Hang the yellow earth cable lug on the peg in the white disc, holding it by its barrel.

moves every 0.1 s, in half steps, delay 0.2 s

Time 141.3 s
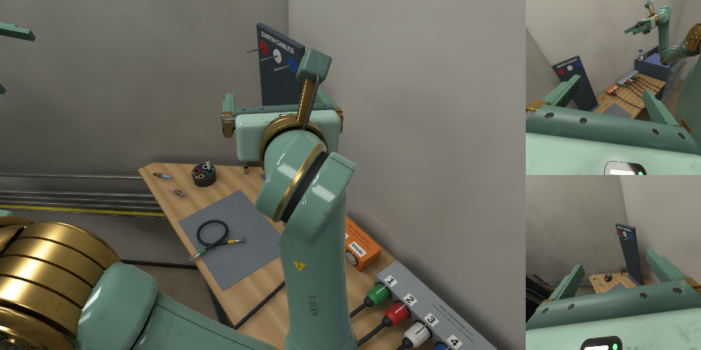C544 R500566356489519598599507509110e504625281 L387568398597519486480536409110e280596375

hold
R500498507496498500500
R501496521491494501500
R502494537481492500500
R504496549474492500500
R504500556469490500500
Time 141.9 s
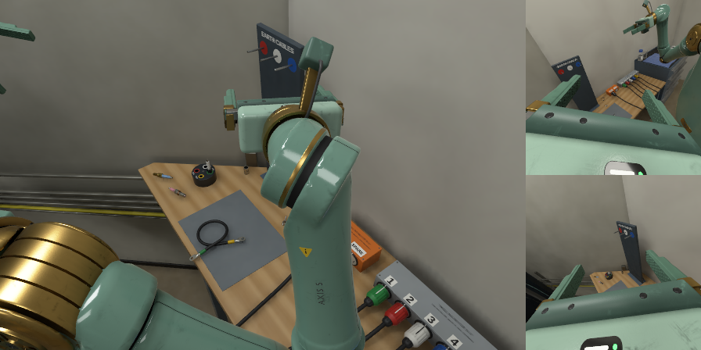C544 R500565361486526595599508513110e509618281 L387568398597519486480536409110e280596375

R505508561465490500500
R504520563464490499500
R504534563464488499500
R505554565469486503500
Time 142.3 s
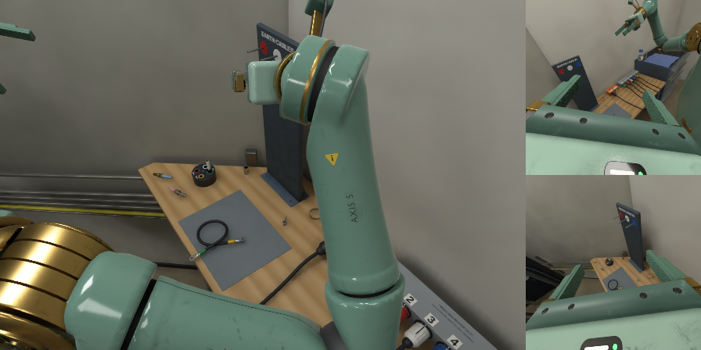C544 R501567374479549585598512517110e519598283 L387568398597519486480536409110e280596375

R502572567477484509496
R499582564489486516500
R499586559501492521493
R496586554510500524500
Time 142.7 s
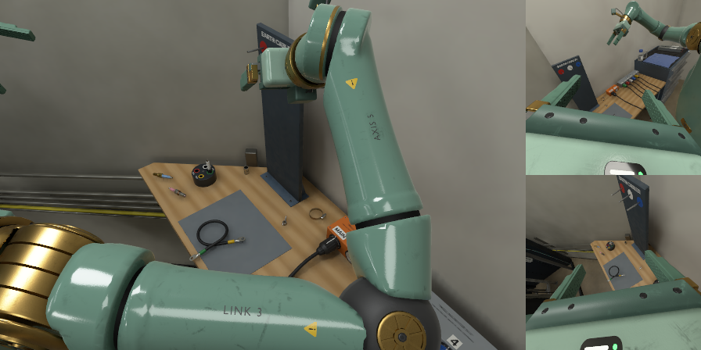C544 R501581388467562572594521525106e522580284 L387568398597519486480536409110e280596375

R493584549515508524493
R489586540515514524500
R490590530514520522493 L499498498
R488596515512524519500
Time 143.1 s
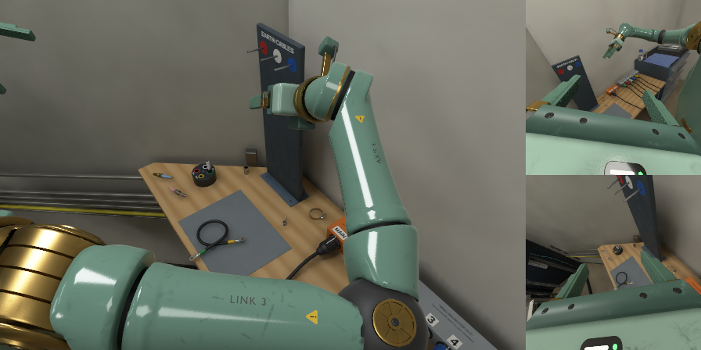C544 R500599398461550577591535524093e520594286 L387568398597519486480536409110e280596375

R483598499509528518493
R481598484505528520500
R480598472503526520493
R483602466500526519500
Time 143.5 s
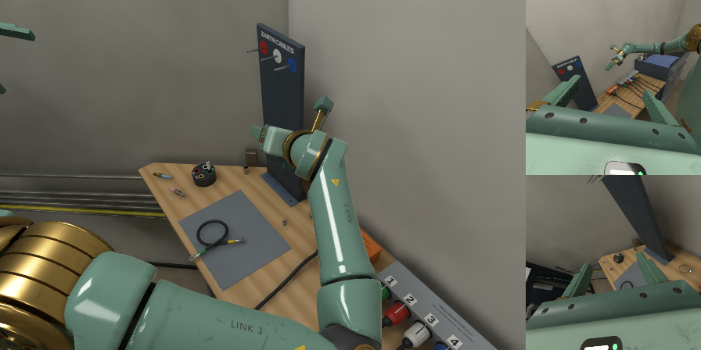C544 R498620399469539587588547510079e513612280 L387568398597519486480536409110e280596375

R488600465500526519494
R488602470499528517500
R489606479498532515493
R483604492494534513500
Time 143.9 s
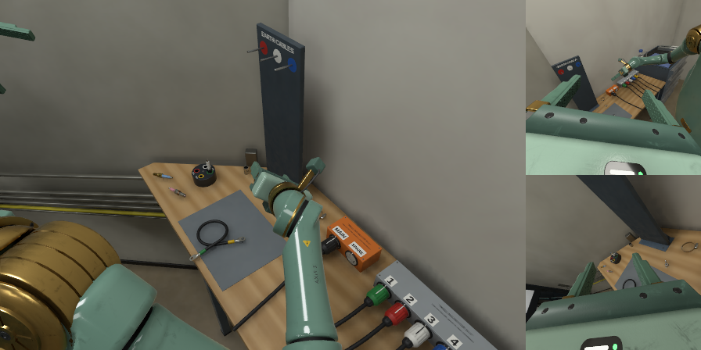C544 R495643393482536592581558493066e499627270 L387568398597519486480536409110e280596375

R474600507492534510493
R472580515491530508500
R473558517490524504500
R478544514491520501500
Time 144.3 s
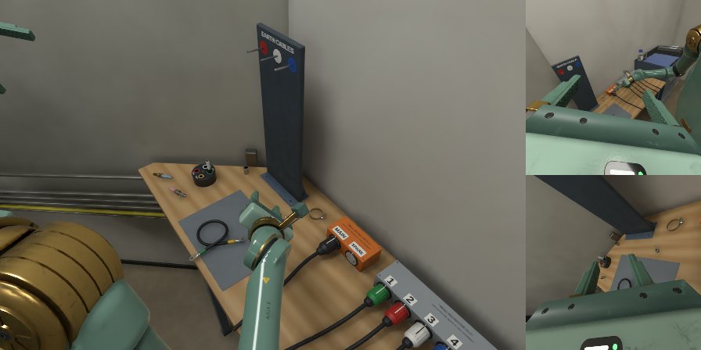C544 R490664393500539592572564472052e476644271 L387568398597519486480536409110e280596375

R482538513490518499500e390538542
R486530511490514499493e336538569
R488518507493508500500e358522564
R491508501e433506532
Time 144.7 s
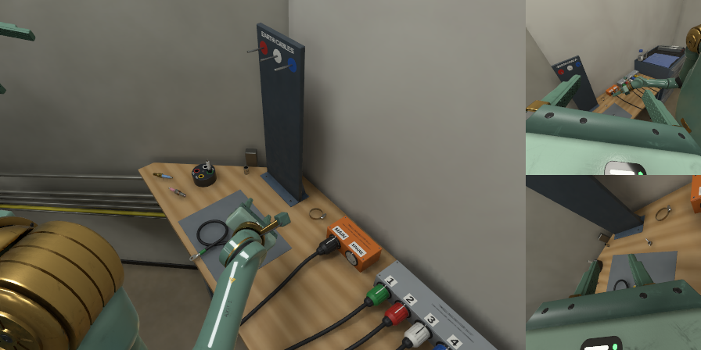C544 R486672396512545588567562459045e450652280 L387568398597519486480536409110e280596375

Re484500508
hold
hold
R498500501
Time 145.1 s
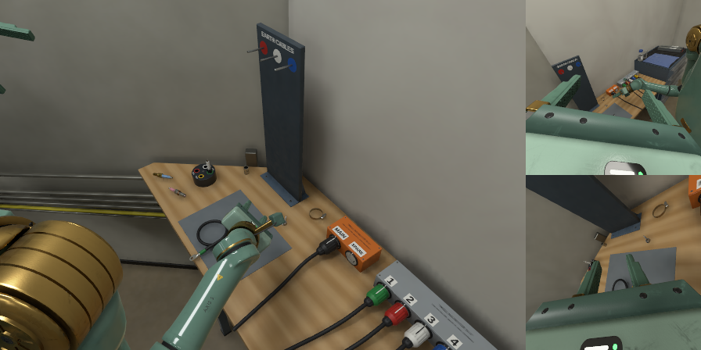C544 R485673396513547588566562458045e442653284 L387568398597519486480536409110e280596375

hold
R498496504503498501500
R495490510509498499500
R489484521514496496500
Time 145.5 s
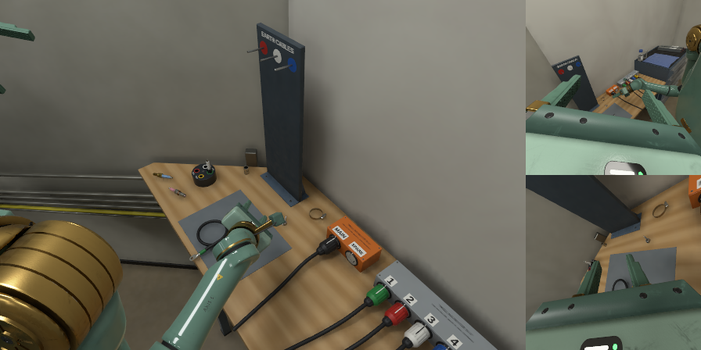C544 R485673396512546588566562458045e442653285 L387568398597519486480536409110e279596375

R481476530518496496500
R478468537523496495500
R479462539528496492500
R480458540531500493500
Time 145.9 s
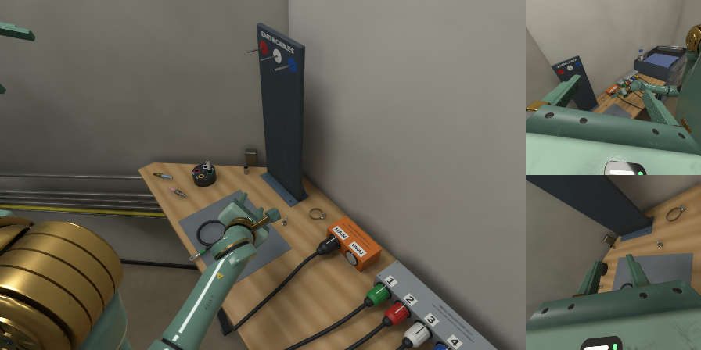C544 R482668402511534593569565468045e442653286 L387568398597519486480536409110e280596375

R484456538534506493500
R487454536535510495500e498502515
R494458532533516496500e501502516
R503468524529524498500e502500518
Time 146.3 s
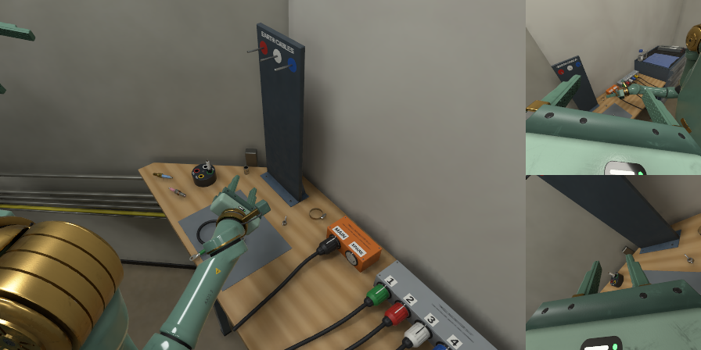C544 R478659411515511598572567482045e442653289 L387568398597519486480536409110e280596375

R512482516525530499500e502500518
R521498508516536499500e503500520
R526516500505542504500e502500522
R532538494494548509500e498498527
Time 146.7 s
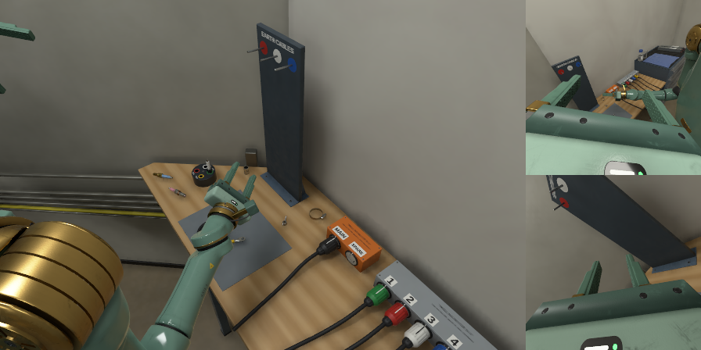C544 R480655415535493593569569479045e442653293 L387568398597519486480536409110e280596375

R534558493484548512500e496498535
R529572494475546520500e496496543
R521582492468542524500e494494548
R506588491460536527500e493492549
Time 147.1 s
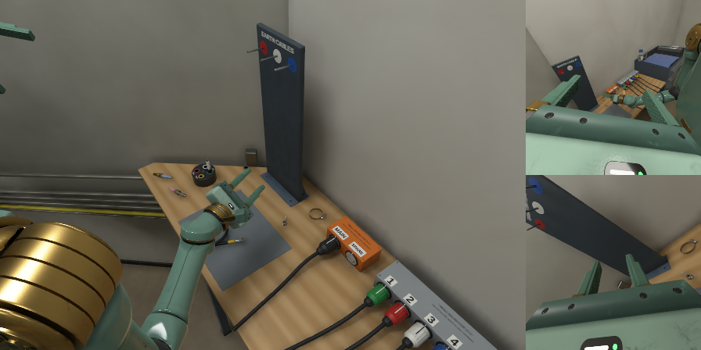C544 R487666414564506576551571451045e442653300 L387568398597519486480536409110e280596375

R493590488454530528500e493490549
R478590483450522529500e493488549
R464584480447516528500e493488546
R456576478447510528500e494488544
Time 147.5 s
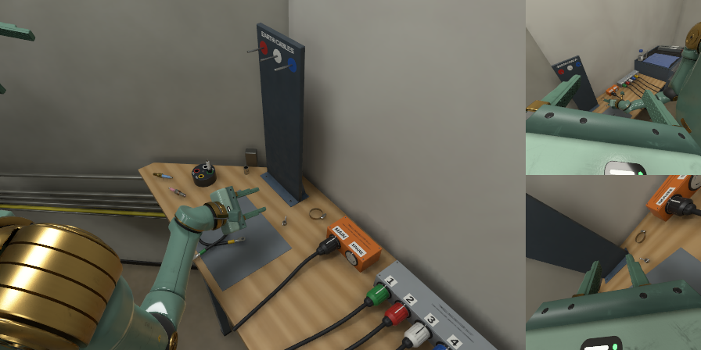C544 R486685412575540553524558422045e441651310 L387568398597519486480536409110e280596375

R453564477449504527500e496488540
R450552477452498525500e496486535
R450542477455494523500e496488531
R453532477460494520500e498488527
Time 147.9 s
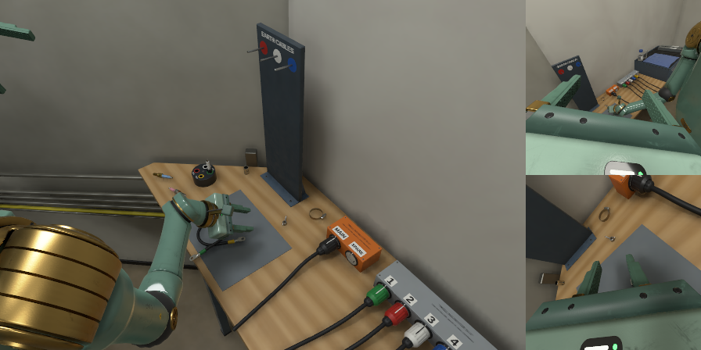C544 R477700407566569530513528405045e441649319 L387568398597519486480536409110e280596375

R460524480466492517500e499490524
R469516484473494514500e498492520
R477510489481494512500e500494514
R485506491488496507500e499496510
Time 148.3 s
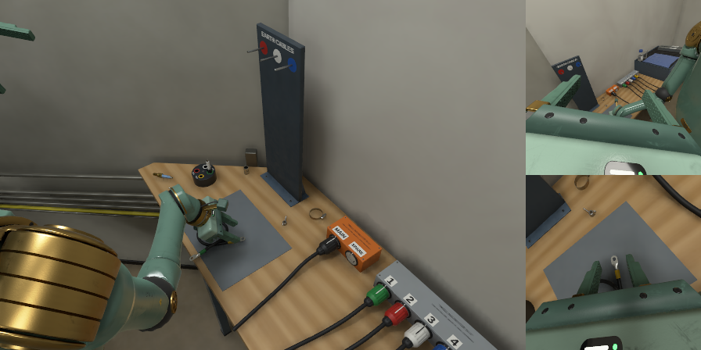C544 R468705403556582514516505401045e440646324 L387568398597519486480536409110e280596375

R494502494493498504500
hold
hold
R500500500500500500476
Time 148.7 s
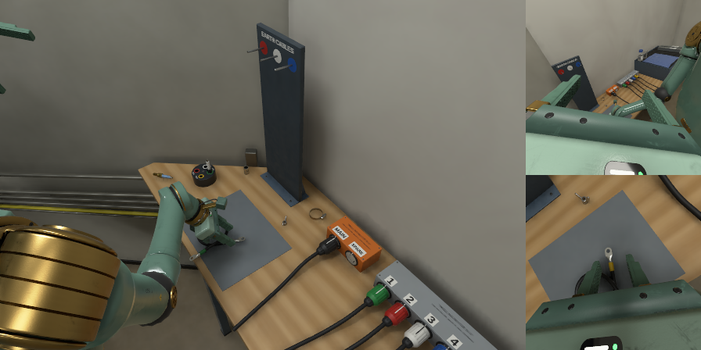C544 R466706402552585510518500402045e440646325 L387568398597519486480536409110e280596375

R499504503
R500508504
R502508503500502500500
R502508503
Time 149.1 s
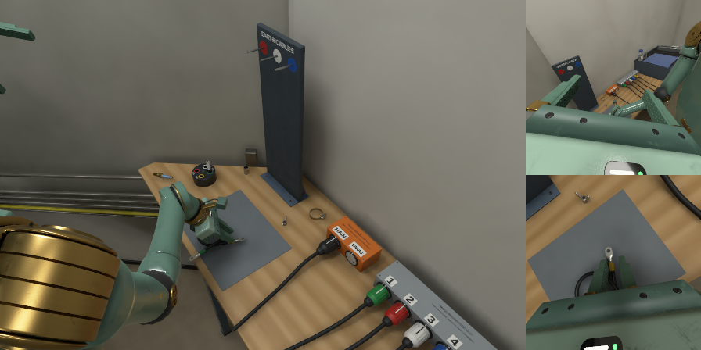C544 R466707402552585510518500402021e440645326 L387568398597519486480536409110e280596375

R500510504
R500510504
R502510503502502499500
R502510503
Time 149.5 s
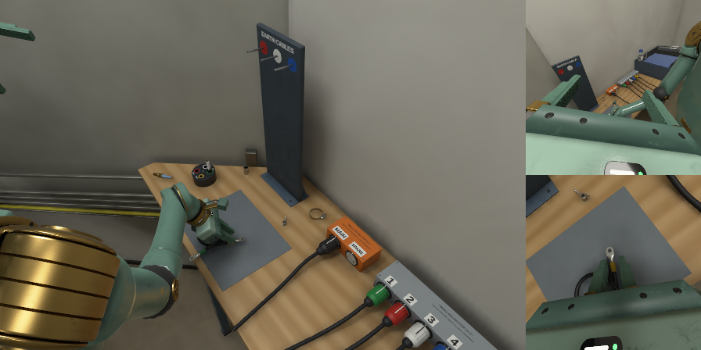C544 R466709403552585509517500401021e441644328 L387568398597519486480536409110e280596375

R502510503
R501510502
R500510500
R500510500
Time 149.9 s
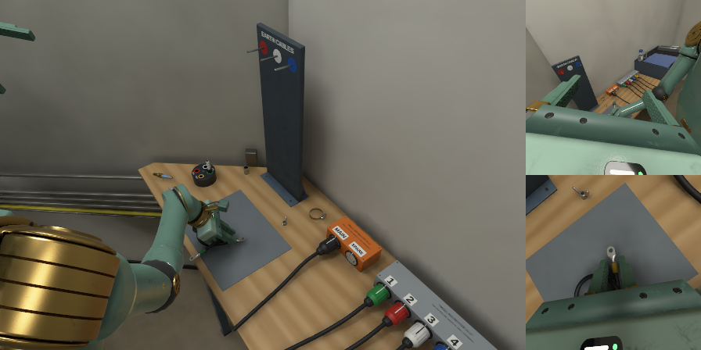C544 R466712404553584509516500401021e441643330 L387568398597519486480536409110e280596375

R500510500
R500512500
R499512498
R499510498
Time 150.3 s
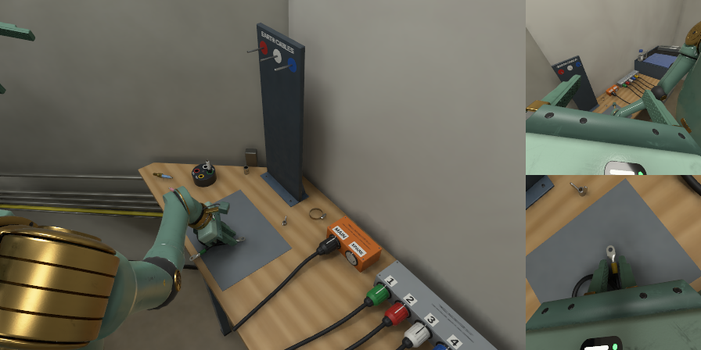C544 R466714404553584509516500401021e442643331 L387568398597519486480536409110e280596375

R500510500
R500510500
R502512499
R500500500
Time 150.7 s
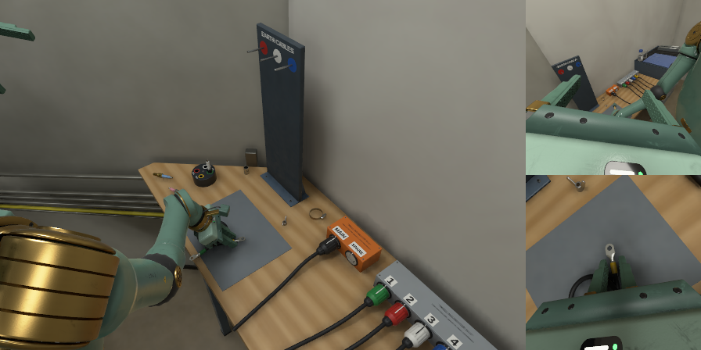C544 R466716404553584509516500401020e442642332 L386568398597519486480536409110e280596375

hold
hold
hold
hold
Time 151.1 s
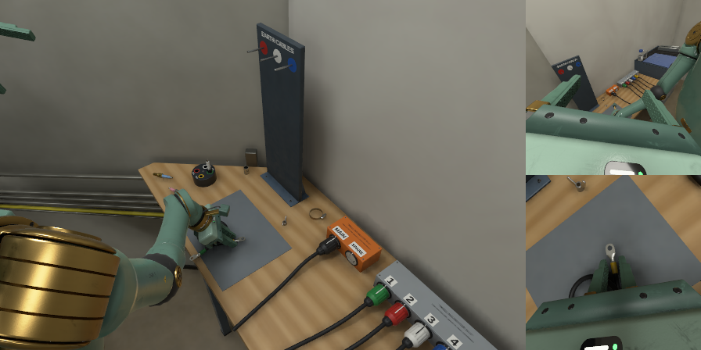C544 R466716404553584509516500401020e442642332 L387568398597519486480536409110e280596375

hold
R501498497
R501498497500500500480
hold
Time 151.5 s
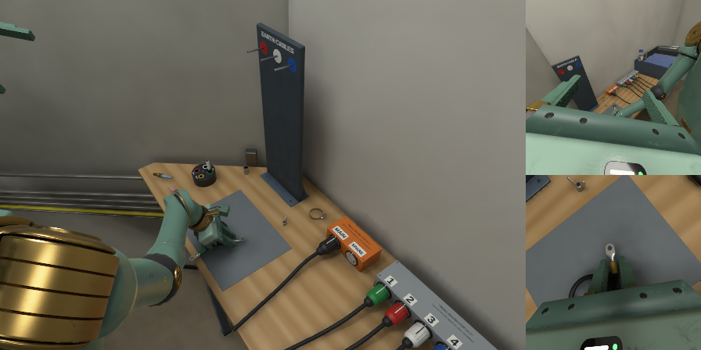C544 R466716404553584509516500401021e442642331 L387568398597519486480536409110e280596375

hold
hold
R500498500
R500490500
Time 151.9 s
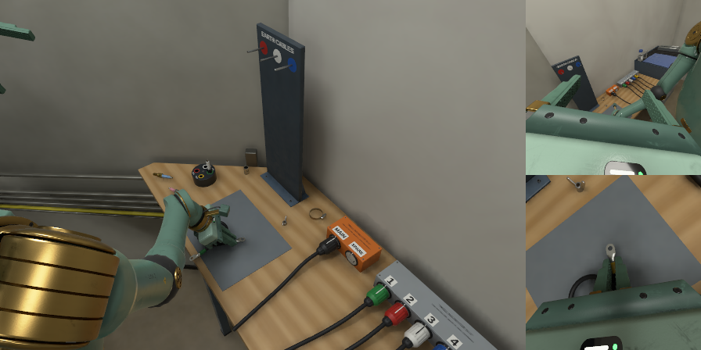C544 R466716404553584509516500401009e442643331 L387568398597519486480536409110e280596375

R500480500
R500466500
R502454499
R502450499
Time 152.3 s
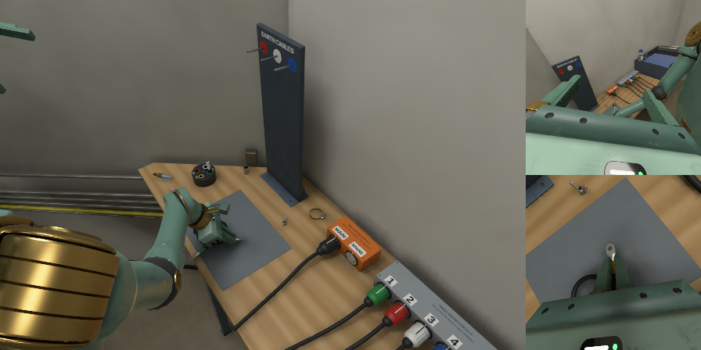C544 R466712404553585509516501401009e441643329 L387568398597519486480536409110e280596375

R499452498
R499462498
R500472500
R500486500
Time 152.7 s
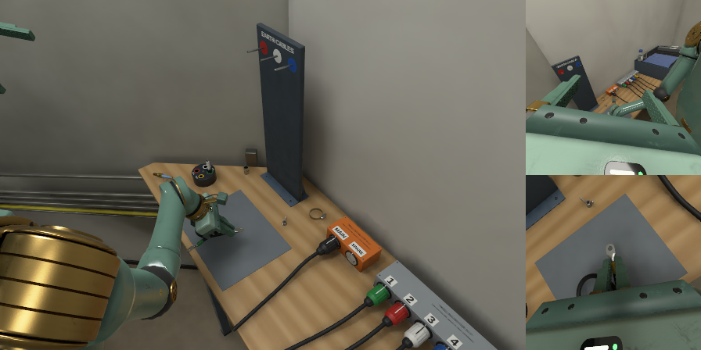C544 R466702404553584509517501401009e439645327 L387568398597519486480536409110e280596375

hold
hold
hold
hold
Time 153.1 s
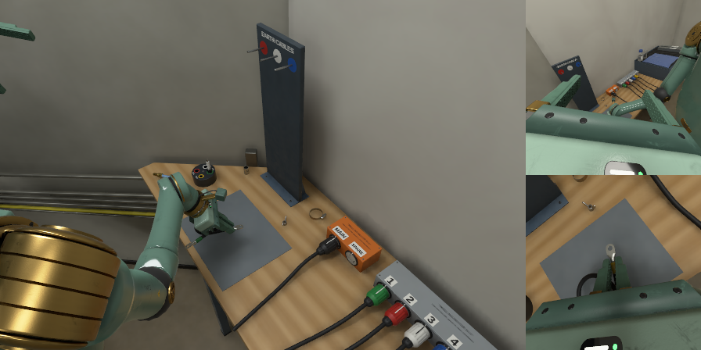C544 R466701404553584509516500401009e439645327 L387568398597519486480536409110e280596375

hold
hold
R507488507501498494500
R516476518504494488500
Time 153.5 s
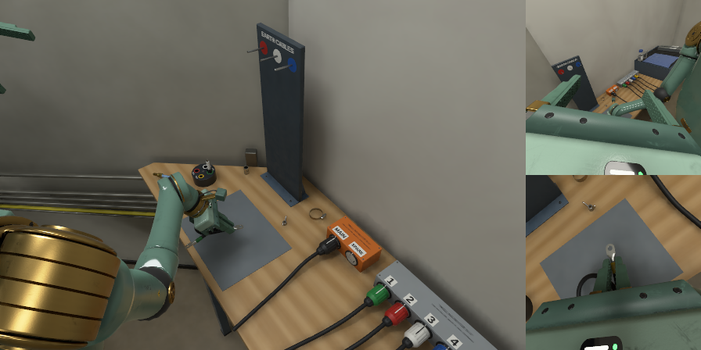C544 R466701404553584509516500401009e439645327 L387568398597519486480536409110e280596375

R523462530505488481500
R528450537508486474500
R530438540510486470500
R528432541512486469500
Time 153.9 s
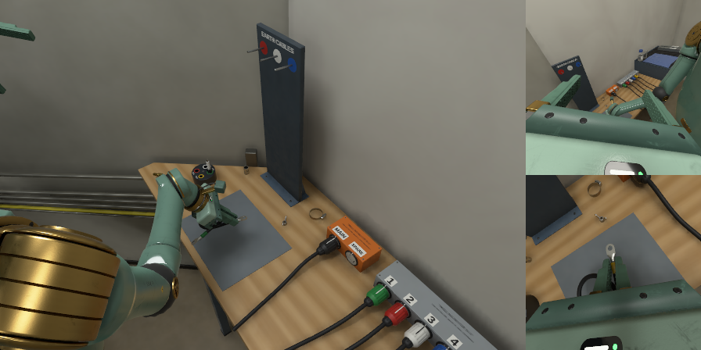C544 R471693410563576516523501403009e441644329 L387568398597519486480536409110e280596375

R526428543513484468500
R524426539515484467500
R520422537515486467500
R518420536515486467500
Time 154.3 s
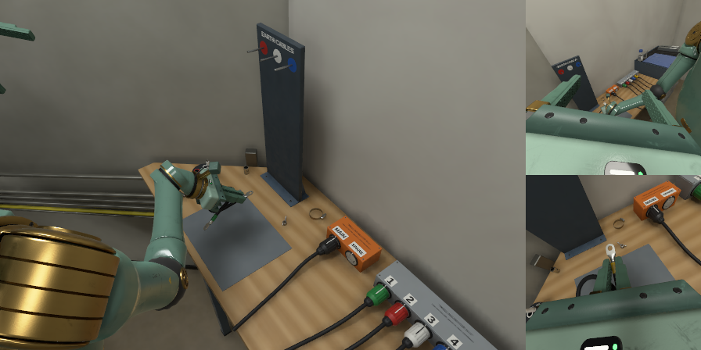C544 R476679418576558529534502406009e446643330 L387568398597519486480536409110e280596375

R518422536512486467500
R518426533512486467500
R518426533515486467500
R516426533515484467500
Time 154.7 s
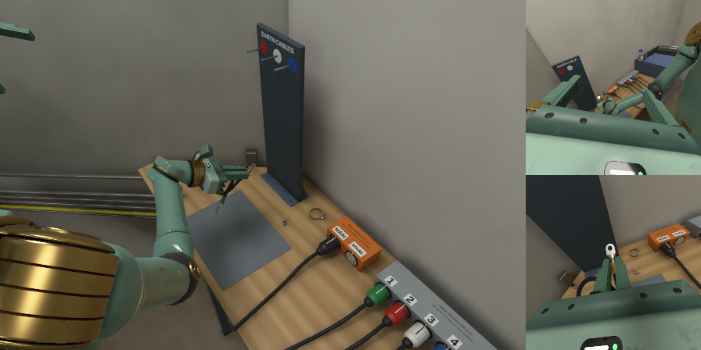C544 R480662426584535542544501410009e451641332 L387568398597519486480536409110e280596375

R516426533513484468500
R514424531513486468500
R512424530515486467500
R508424528514484466500
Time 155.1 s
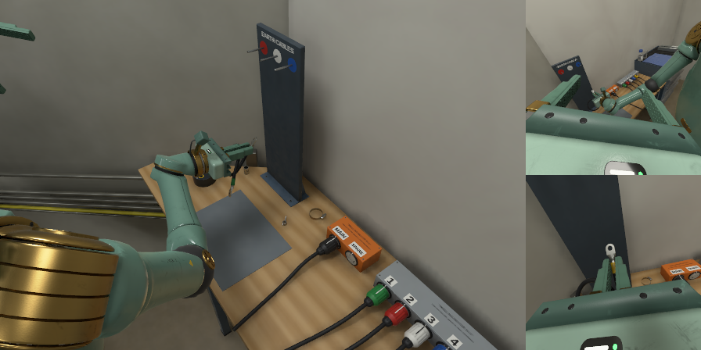C544 R484646433584510553553498415009e459639335 L387568398597519486480536409110e280596375

R506424525512484467500
R505426523513486468500
R504426521515486467500
R503432520513486468500
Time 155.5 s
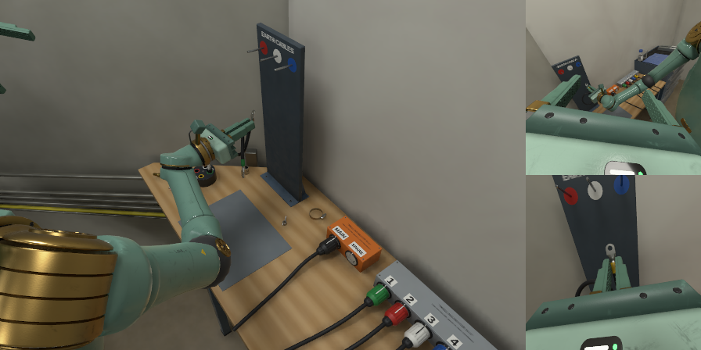C544 R485630439577484561561492421009e467635337 L387568398597519486480536409110e280596375

R503440517510486470500
R503450512509488473500e537474507
R504462510508490479500
R503474508505492485500
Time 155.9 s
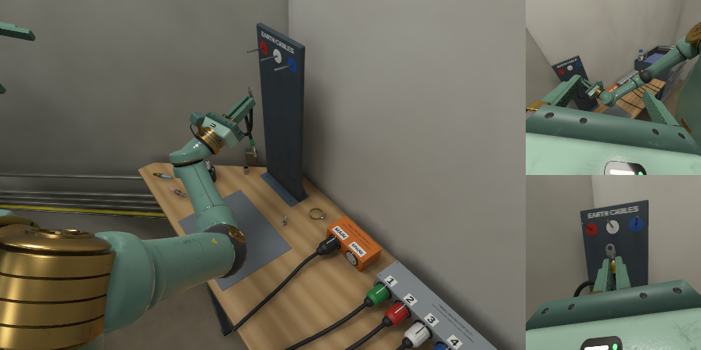C544 R486617443566463566565484426009e475630338 L387568398597519486480536409110e280596375

R500486504
R500494500501498497500
hold
hold
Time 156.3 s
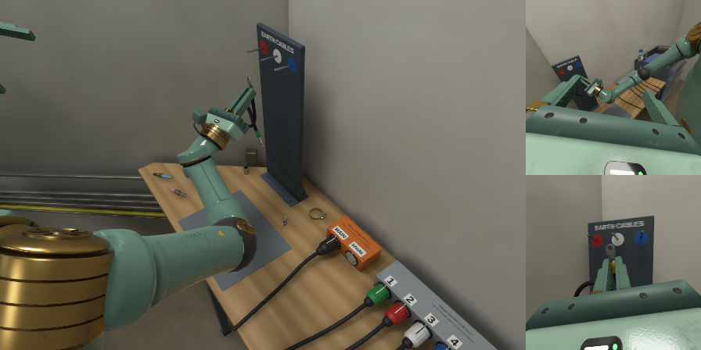C544 R486614444560457567567481428009e478628339 L387568398597519486480536409110e280596375

hold
hold
R504488502
R510478508
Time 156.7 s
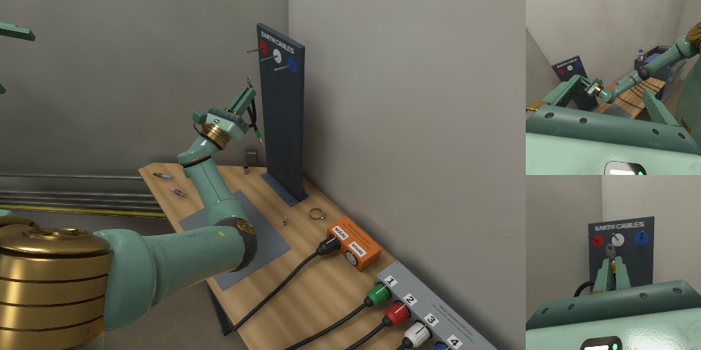C544 R486614444560457568567481428009e478628339 L387568398597519486480536409110e280596375

R512472512
R513472513
R516472514
R517476513
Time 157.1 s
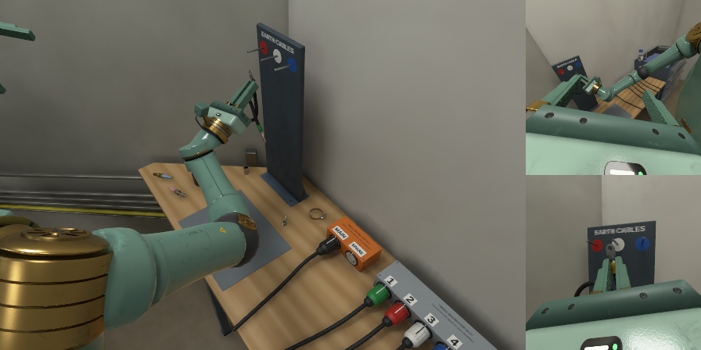C544 R488609446560457567567481428009e479625341 L387568398597519486480536409110e280596375

R516482511
R515490509
R512494509
R511498507
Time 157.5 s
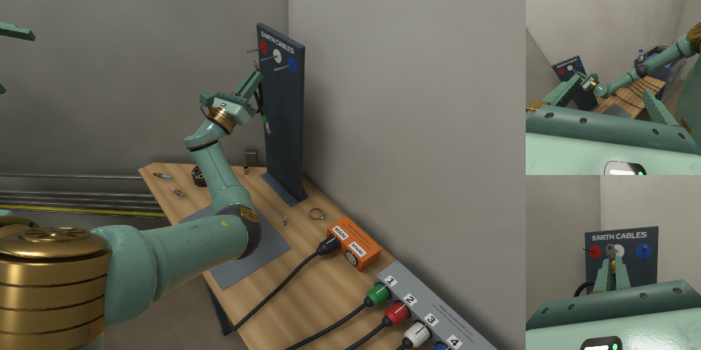C544 R492605449560457567567481428009e480623342 L387568398597519486480536409110e280596375

R511500507
R512500509
R515500509
R519500512
